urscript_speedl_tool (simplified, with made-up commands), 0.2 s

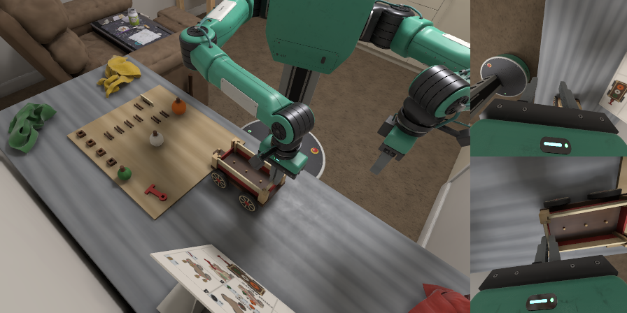R 147 607 420, 1 100 0, -76 0 65, 4. L 378 494 401, -2 100 0, -66 -1 -75, 46. Camera 724, 5 78 63, 100 -6 0

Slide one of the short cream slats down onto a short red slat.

right: speedl(in_tool([-0.001, 0.000, 0.086, 0.00, 0.00, 0.00]), a=5)
right: rq_move(255)
left: speedl(in_tool([0.000, 0.000, 0.000, 0.00, 0.00, 0.00]), a=5)
left: rq_move(149)
